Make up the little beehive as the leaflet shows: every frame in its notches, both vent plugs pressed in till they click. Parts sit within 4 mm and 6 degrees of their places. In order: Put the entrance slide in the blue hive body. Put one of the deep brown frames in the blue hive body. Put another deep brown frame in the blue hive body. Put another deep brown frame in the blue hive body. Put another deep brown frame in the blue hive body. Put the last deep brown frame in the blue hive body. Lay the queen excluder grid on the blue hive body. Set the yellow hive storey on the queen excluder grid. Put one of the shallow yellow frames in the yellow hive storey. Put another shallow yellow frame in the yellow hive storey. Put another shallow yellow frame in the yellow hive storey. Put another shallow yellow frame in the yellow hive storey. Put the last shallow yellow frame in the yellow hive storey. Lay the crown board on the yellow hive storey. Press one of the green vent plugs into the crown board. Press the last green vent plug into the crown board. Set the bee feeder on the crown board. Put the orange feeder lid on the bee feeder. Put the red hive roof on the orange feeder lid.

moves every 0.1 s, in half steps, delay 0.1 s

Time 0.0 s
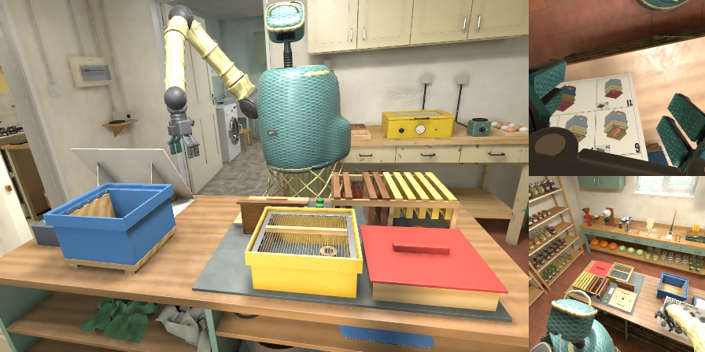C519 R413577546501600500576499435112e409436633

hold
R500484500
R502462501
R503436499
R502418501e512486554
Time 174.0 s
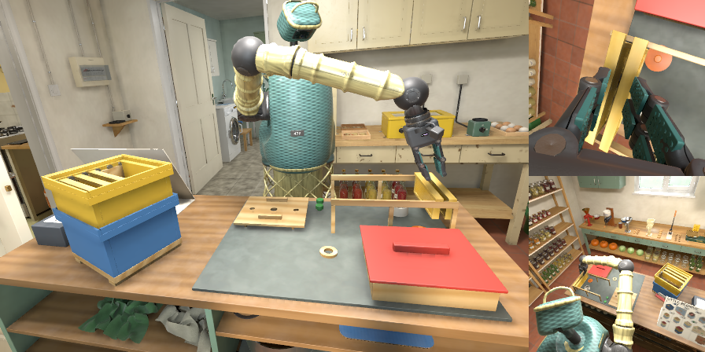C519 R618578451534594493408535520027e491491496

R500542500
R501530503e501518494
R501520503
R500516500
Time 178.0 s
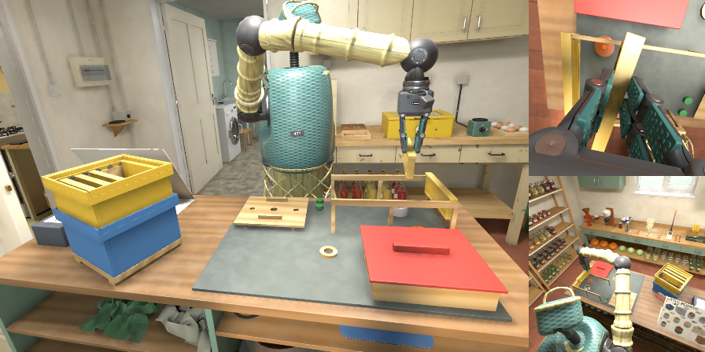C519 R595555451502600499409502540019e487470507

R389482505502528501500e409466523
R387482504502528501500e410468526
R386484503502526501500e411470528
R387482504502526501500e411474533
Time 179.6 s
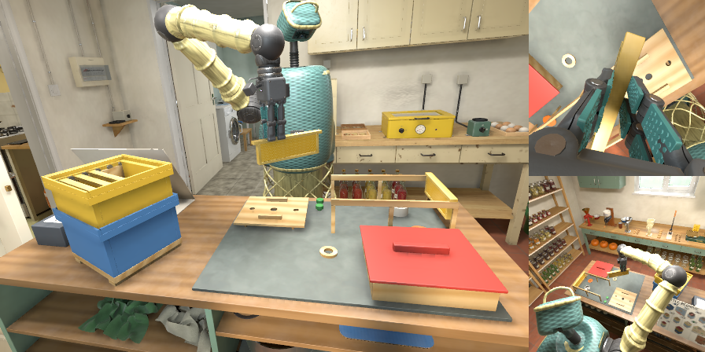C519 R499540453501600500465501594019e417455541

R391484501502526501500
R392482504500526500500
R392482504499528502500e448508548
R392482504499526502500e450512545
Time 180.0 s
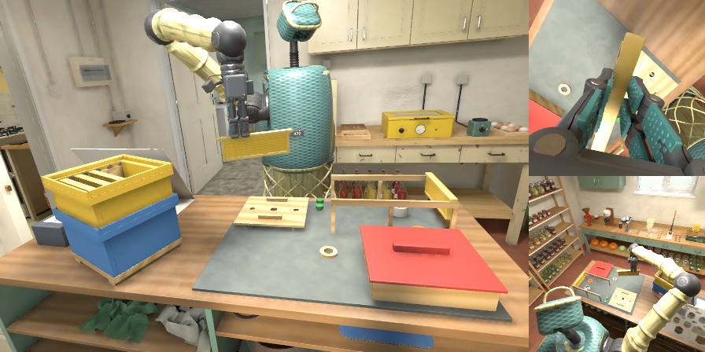C519 R476536454501600500485501599019e405457552

R390482503501526503500e454512545
R390482503502526501500
R390482503500528500500
R390482503499528502500
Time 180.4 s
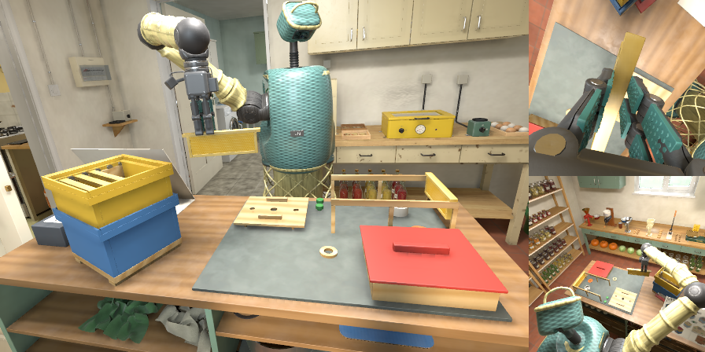C519 R452533454501600500505500600019e395459562

R391482501501526503500e465512536
R393482502501526503500e467516531
R391482501499528502500e469516532
R389482505499528502500e474514532
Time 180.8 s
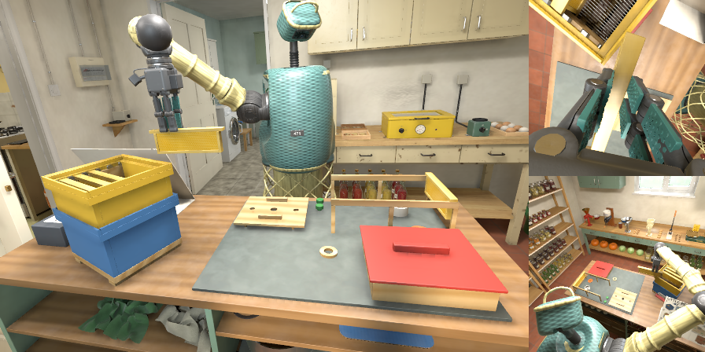C519 R428530455501600500525500597019e388463570

R391482505499526502500e476512526
R392484504502526501500e478514523
R393490502502526501500e481516517
R396500504499526502500e481516516
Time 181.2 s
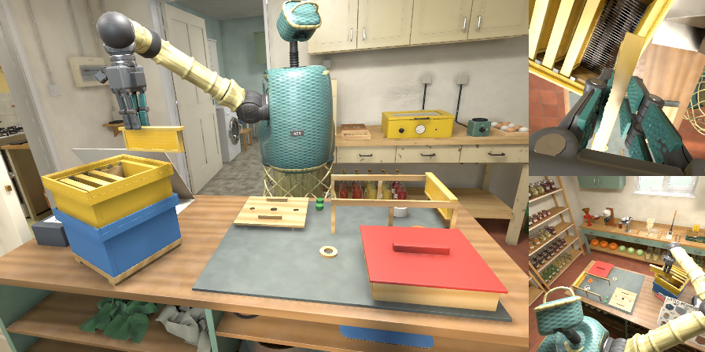C519 R404526455501600500544500590019e383466575

R412512504499522502500e483516512
R433522501499516502500e487518505
R461528499501510503500e489516499
R483526499
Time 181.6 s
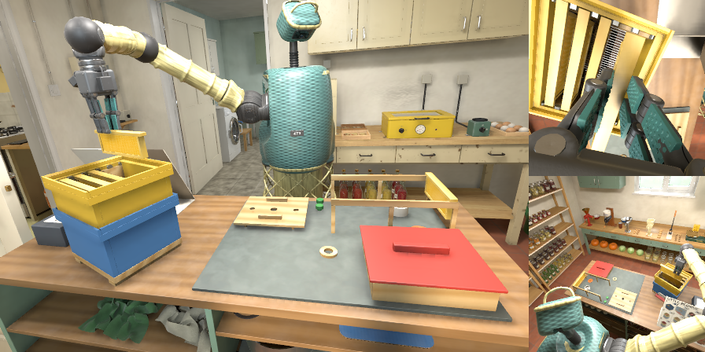C519 R387530456501600500556500583019e379470576

R497514501499502502500
hold
hold
hold
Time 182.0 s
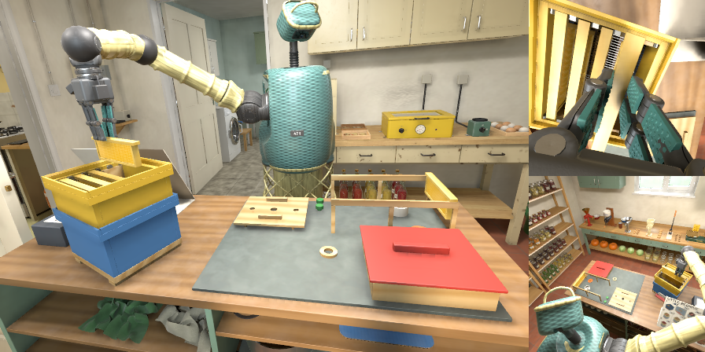C519 R386533456500600500558501582019e379470577

hold
hold
hold
R504498500
R504498500
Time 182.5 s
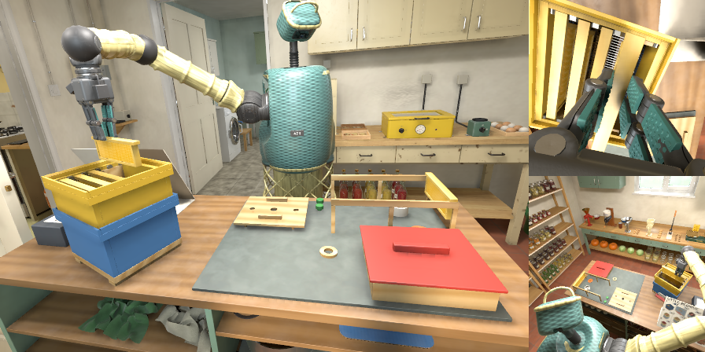C519 R386533456500600500557500582019e379470576

hold
hold
R501510503498500499500
R500524504
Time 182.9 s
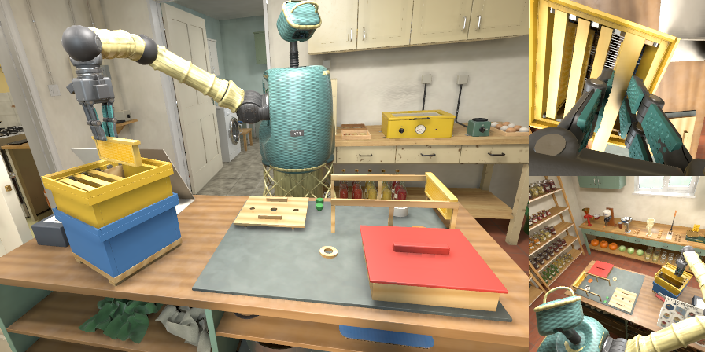C519 R386533456500600499557501582019e378471577

R500544504
R502556501
R503564499
R502560501e487524496
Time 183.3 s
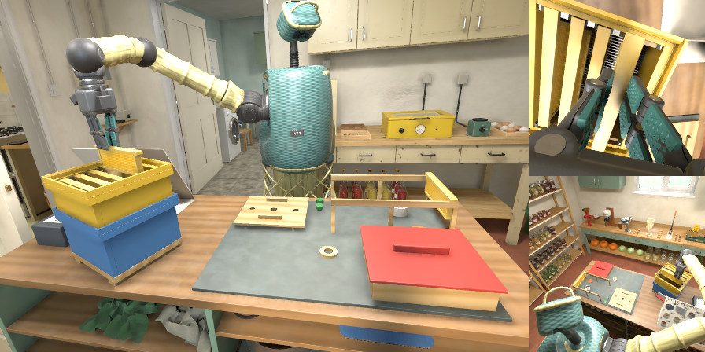C519 R386543456500600499557501582019e377474576

R502550501
R500536500
R502526501
R504520502
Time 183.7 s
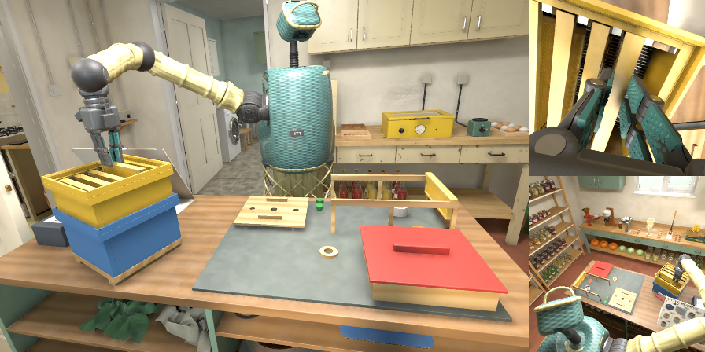C519 R385553456500600499558501582019e375477576

R502516501
R502514501500500500510
R503508499500500500505
R503502499
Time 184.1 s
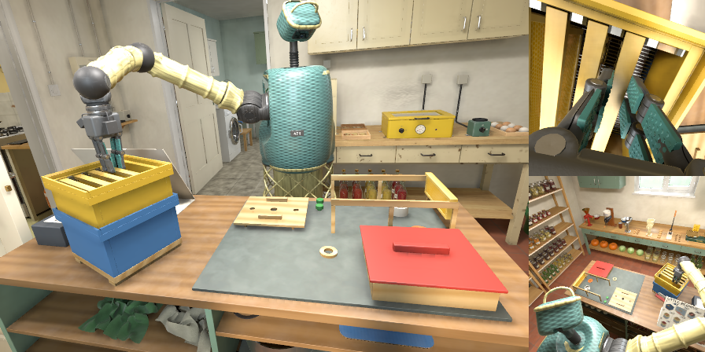C519 R386557456500600499557501582023e375478575

hold
hold
hold
R502474501
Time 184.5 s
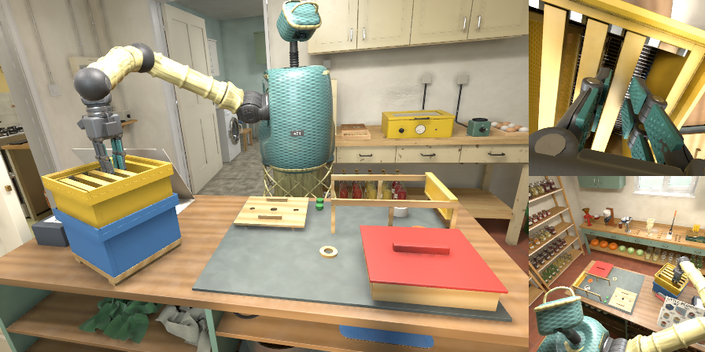C519 R386558456500600499557501582024e375478575

R509450500500498500500
R536442499498492499500e510482503
R565452498500486500506e512482497
R590468497500480500500e519478487
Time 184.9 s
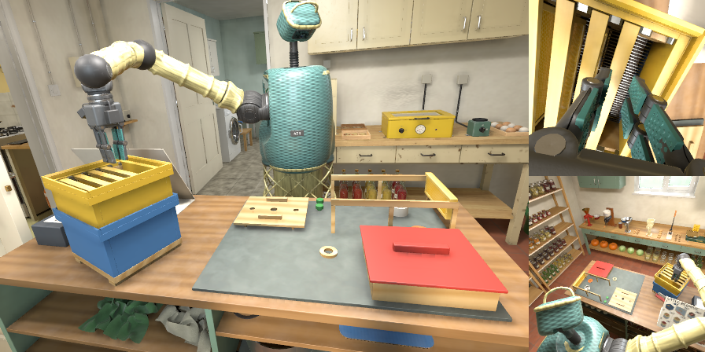C519 R392547456500600498553501585029e377474575

R607482494500476500500e526476479
R613494496500474500500e525478475
R613500496500474500500e527480471
R613506496501474498500e529480467
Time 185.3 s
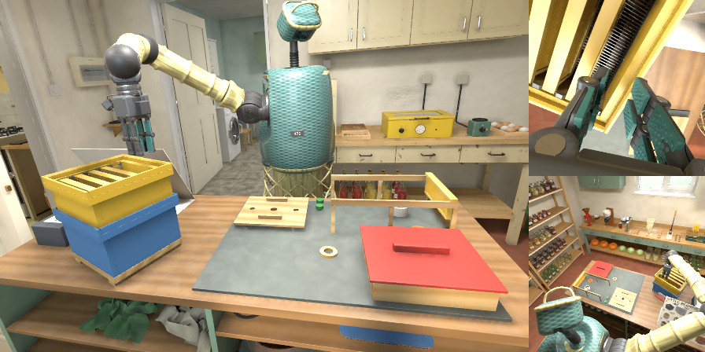C519 R416545455500600498536501593030e382469571

R616508493501472498500e532482460
R614508493500472500500e533484458
R615508495500474500500e538484458
R615506495501474498500e539484456
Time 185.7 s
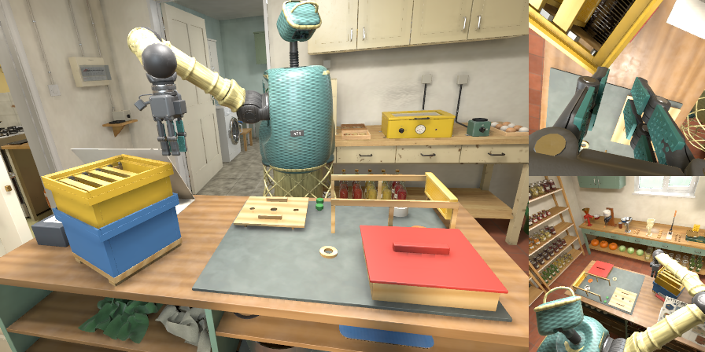C519 R440547454500600499517501599030e390465562

R614506494501474498500e541486455
R614508494501474498500e544486455
R615508495499474497500e547488454
R614506494498474499500e549488453
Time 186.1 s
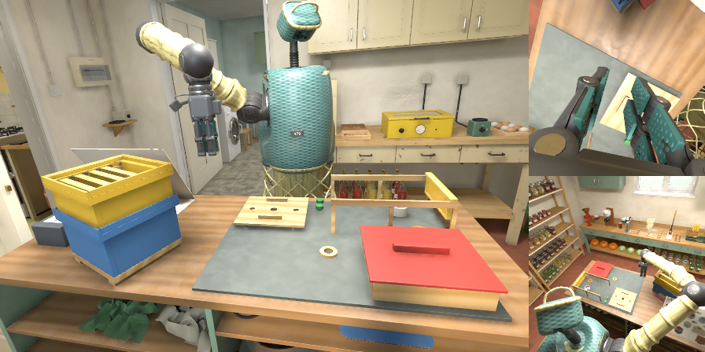C519 R464549453500600499497501600030e400461552

R613506496500474500500e552490452
R613506496501474498500e555492451
R613508496501474498500e557494450
R613508496499472497500e559496451
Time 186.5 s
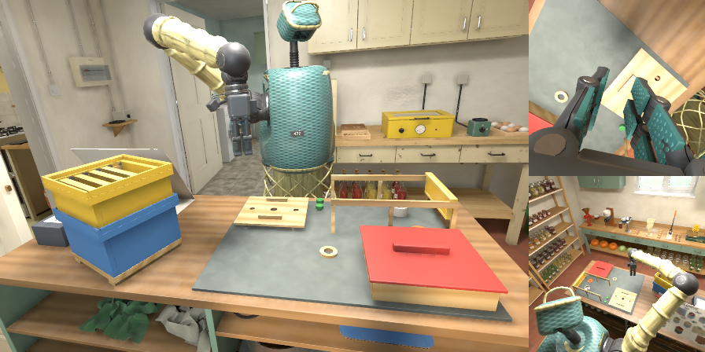C519 R488550453500600500478500598030e413459541

R615508495498474499500e562498450
R615506495498474499500
R613508496501474498500
R613506496501474498500e569506453
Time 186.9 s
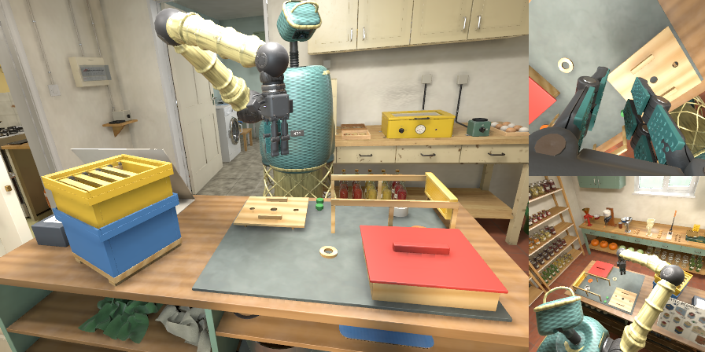C519 R513552452500600500459500591030e428458530

R613508496500474500500e572510452
R614506494498474499500e573510455
R613508496499474497500
R613506496499474497500
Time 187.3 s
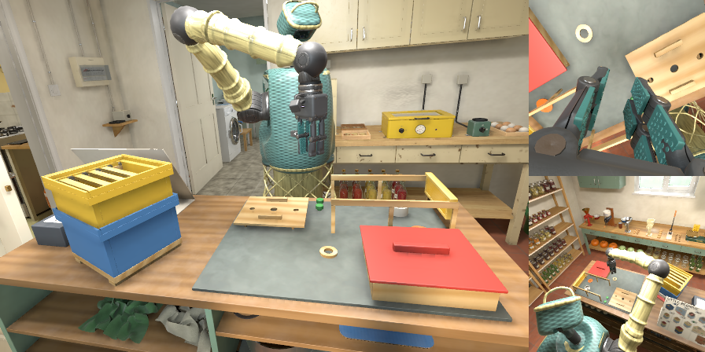C519 R537553451501600500442500581030e444460520

R611508495500474500500
R613506496500474500500e583520462
R614508497498474499500e580526463
R613508496498474499500
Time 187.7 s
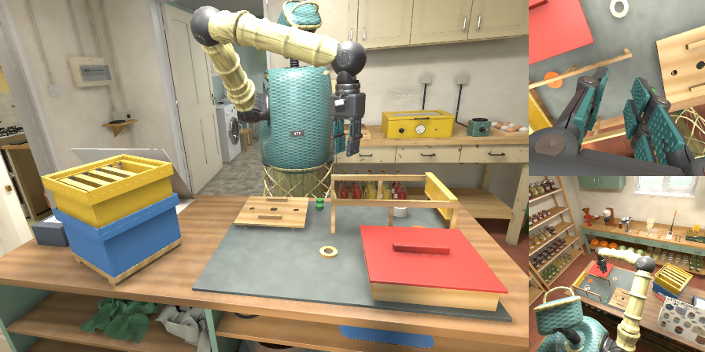C519 R561555451500600500427500569030e463464512

R611508495501474498500
R613506496501474498500
R613508496498474499500e589532476
R613510496498474499500e590536479
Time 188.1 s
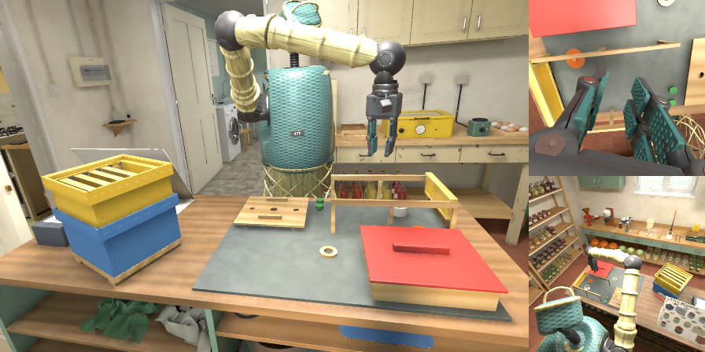C519 R586556450501600501415500553030e483470506

R613512496498474499500e595538483
R611516495498474499500e597542487
R608522496498474499500e598546489
R605530495498476499500e596550493
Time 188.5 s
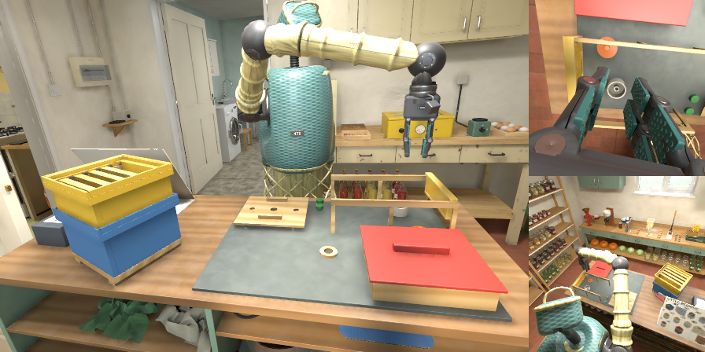C519 R609560449501600501407500536030e504480503

R599538496498476499500e593554496
R577548497498482499500e573552495
R553554496498488499500
R524548496498494499500
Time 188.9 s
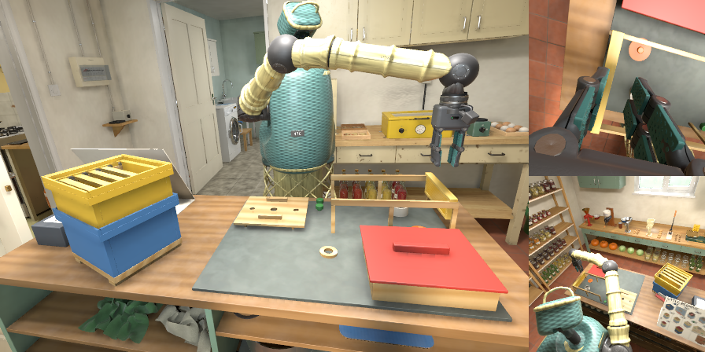C519 R627570449500600501403500522030e520491502

R508534497
R500518500
hold
hold
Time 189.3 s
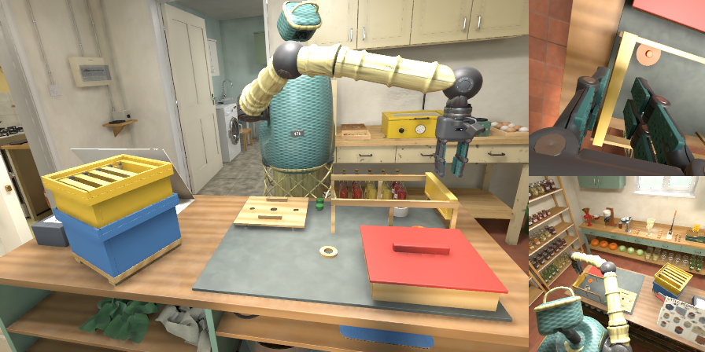C519 R628574449501600500402500522030e522493502

hold
hold
R498498499
R496500498
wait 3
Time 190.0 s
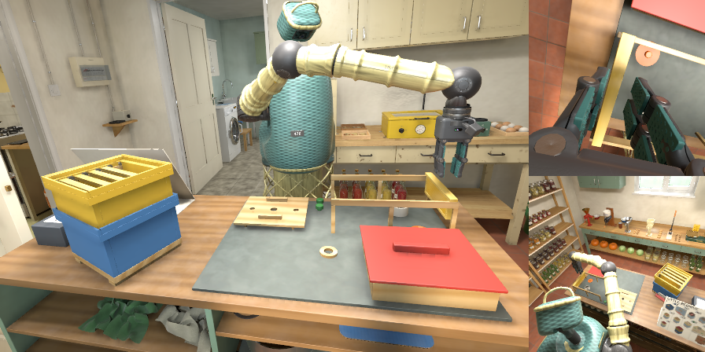C519 R627575448501600500402501522030e521493502

R502516501500498500500
R502534501500496500500
R502546501
R502544501
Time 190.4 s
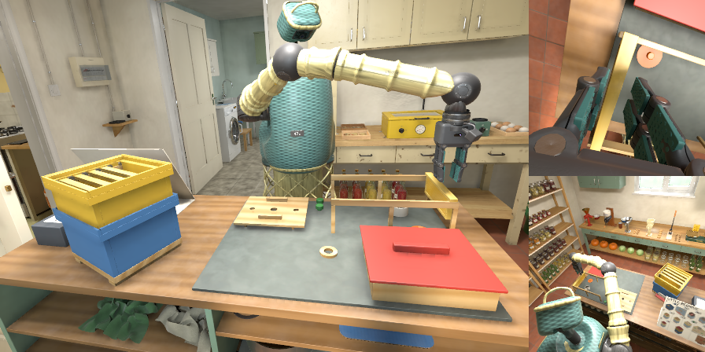C519 R628581448501600500402500520030e522496501

R502536501
R500524500
R500518500
R500512500e498512495
